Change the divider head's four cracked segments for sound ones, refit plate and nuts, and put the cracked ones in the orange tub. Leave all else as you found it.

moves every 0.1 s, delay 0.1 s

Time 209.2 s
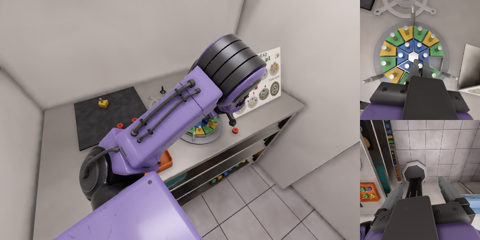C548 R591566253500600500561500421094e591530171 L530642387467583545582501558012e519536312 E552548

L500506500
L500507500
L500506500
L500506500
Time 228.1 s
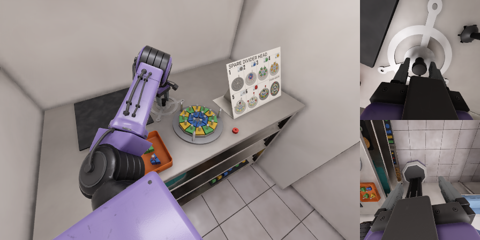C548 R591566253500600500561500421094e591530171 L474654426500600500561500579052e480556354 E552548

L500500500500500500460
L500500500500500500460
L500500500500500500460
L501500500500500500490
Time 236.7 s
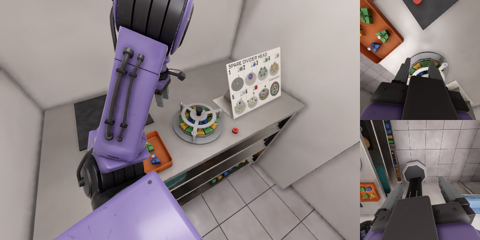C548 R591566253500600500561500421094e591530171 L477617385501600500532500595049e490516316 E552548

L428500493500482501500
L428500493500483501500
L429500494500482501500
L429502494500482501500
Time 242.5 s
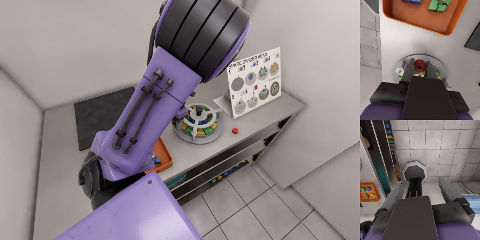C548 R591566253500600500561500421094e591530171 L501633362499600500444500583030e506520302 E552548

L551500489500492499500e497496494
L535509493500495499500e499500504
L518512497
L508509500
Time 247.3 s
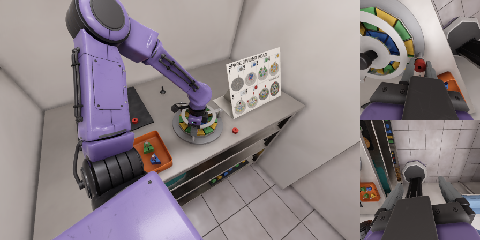C548 R591566253500600500561500421094e591530171 L515639359500600500454500411030e457526338 E552548

L500501500500573500500
L500501500500569500500e472531518
L500501500500550500500
hold
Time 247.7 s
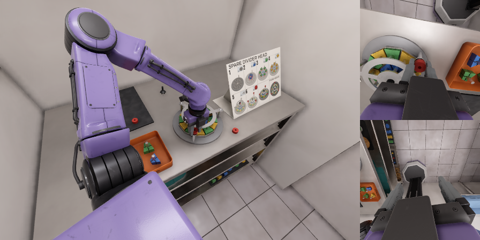C548 R591566253500600500561500421094e591530171 L515639359500600500405500470030e447536344 E552548

hold
L500501500500502500500
hold
hold
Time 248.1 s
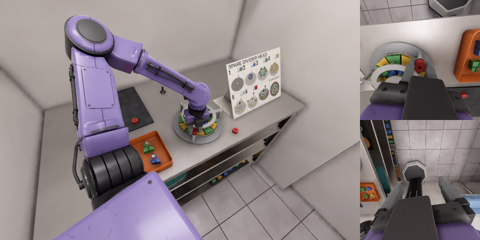C548 R591567253500600500561500421094e591530171 L515639359500600500402500478030e446537345 E552548

hold
L500501500500499500510
hold
L500501500
hold
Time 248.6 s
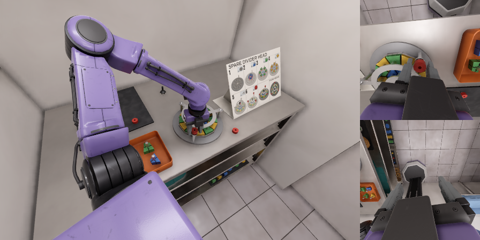C548 R591567253500600500561500421094e591530171 L515639359500600500403500478040e447537345 E552548

L500500500500487500500
L500499500500465500500
L500499500500443500500e521476487
L500499500500431500500
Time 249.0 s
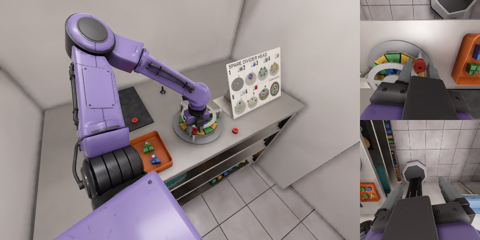C548 R591566253500600500561500421094e592530171 L515639359500600500406500465040e448536344 E552548

L500499500499427500500
L499500500499426500500
L499500500500426500500
L500500500500426500500e534479478
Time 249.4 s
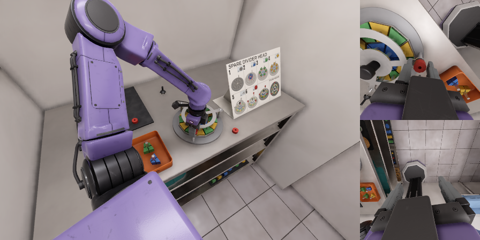C548 R591566253500600500561500421094e591530171 L515639359500600500472500404040e461524336 E552548

L500499500500426500500
L500499500500426500500
L500499500500427500500
L500500500500427500500
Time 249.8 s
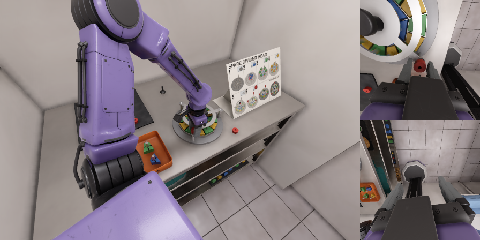C548 R591566253500600500561500421094e591530171 L515639359500600500555500417040e473518328 E552548

L500500500500427500500
L500500501500426500500e529495481
L500500501500426500500
L500500501500427500500
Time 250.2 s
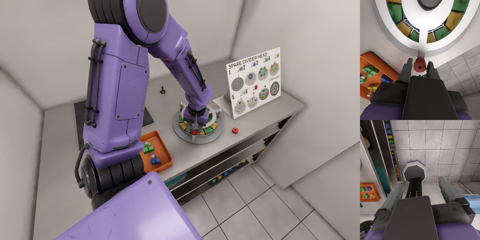C548 R591566253500600500561500421094e591530171 L515639359500600500599500487040e483516321 E552548

L500500500500427500500
L500499500500427500500
L501499500500426499500
L500500500500426499500
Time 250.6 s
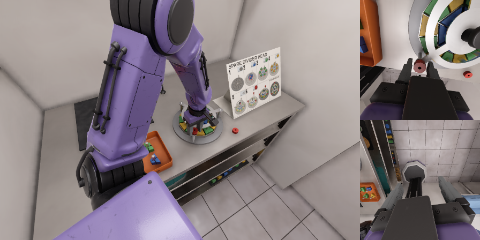C548 R591566253500600500561500421094e591530171 L515639359499600500574501567040e493516314 E552548

L500500500500427500500
L500500500500427500500
L500500500500427500500
L500500500500426500500
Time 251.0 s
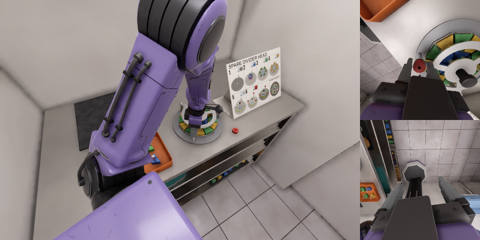C548 R591566253500600500561500421094e591530171 L515639359500600500509500600040e500518309 E552548

L500500500500439500500
L500500500500462500500
L500500500500484500461
hold
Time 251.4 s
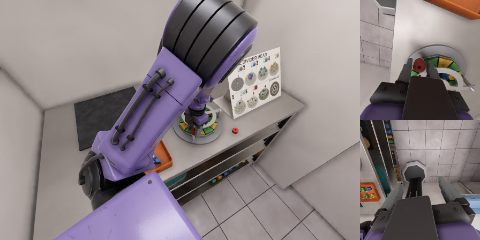C548 R591566253500600500561500421094e591530171 L515639359500600500438500579037e507521304 E552548

hold
hold
L499500500500513500500
L499500500500536500500
L499500500500557500500
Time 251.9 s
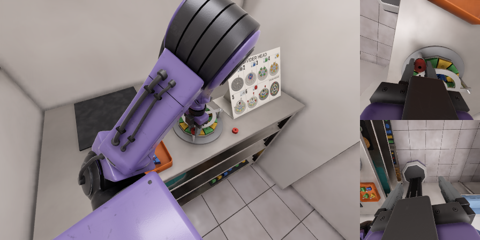C548 R591567253500600500561500421094e591530171 L515639359500600500442500582030e506521304 E552548

L499500500500569500500
L499500500500573500500
L499500501500574500500
L499500501500574500500
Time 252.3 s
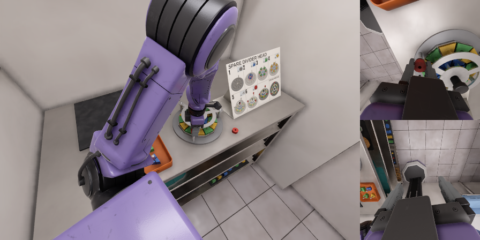C548 R591567253500600500561500421094e591530171 L515639359500600500506500600030e501518309 E552548

L499500501500574500500
L499500501500574499500e468496522
L499500501500574499500
L500500501500574500500
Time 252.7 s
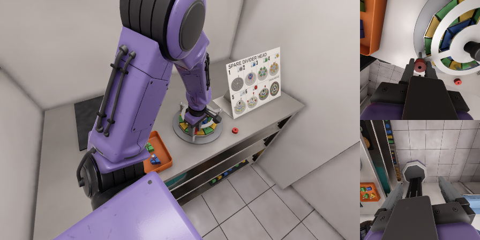C548 R591566253500600500561500421094e591530171 L515639359500600500586500552030e489516317 E552548

L500500500500574500500
L500500500500574500500
L500500500500574500500e466505524
L499500500500574500500
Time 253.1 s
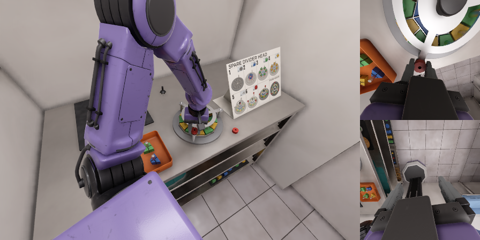C548 R591566253500600500561500421094e591530171 L515639359500600500595500468030e479516324 E552548

L499500500500574500500
L499500500500574500500
L499500500500573500500
L499500500500573500500e464519524
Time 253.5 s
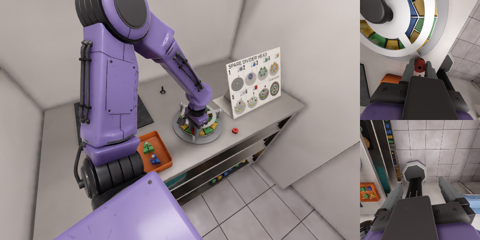C548 R591567253500600500561500421094e591530171 L515639359500600500537500407030e467520332 E552548

L499500500500573500500
L499500500500574500500
L499500500500574500500e466528522
L499500500500574500500
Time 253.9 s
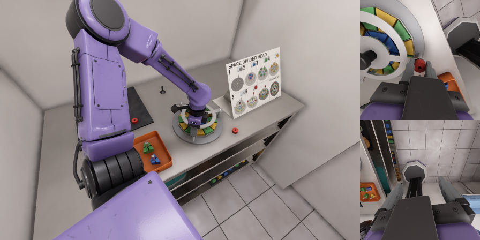C548 R591567253500600500561500421094e591530171 L515639359500600500454500411030e456528339 E552548

L499500500500574500500
L499500501500561500500e476527514
L500500501500538500500
hold
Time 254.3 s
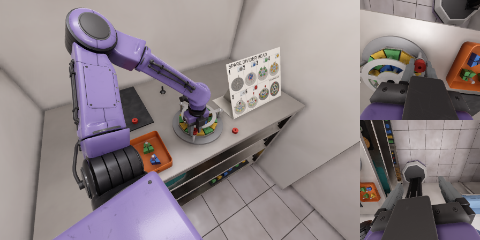C548 R591566253500600500561500421094e591530171 L515639359500600500405500470030e447537345 E552548

hold
hold
hold
L499500501500499500510
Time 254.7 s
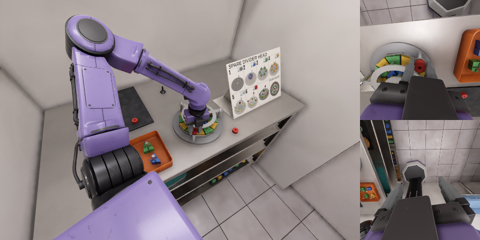C548 R591566253500600500561500421094e591530171 L515639359500600500402500478030e447537345 E552548

hold
hold
hold
L501500499500487500500
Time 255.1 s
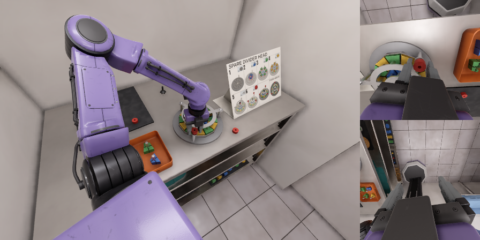C548 R591566253500600500561500421094e591530171 L515639359500600500402500478040e447537345 E552548

L501500499500464500500
L500500500500443500500e521476488
L500500500500431500500
L500500500500427500500
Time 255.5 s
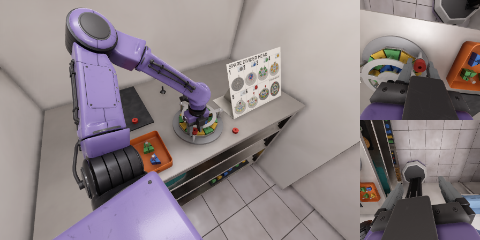C548 R591566253500600500561500421094e591530171 L515639359500600500420500440040e453531341 E552548

L500500500500426500500e533474479
L500499500500426500500
L500499500500426500500
L500499500500426500500
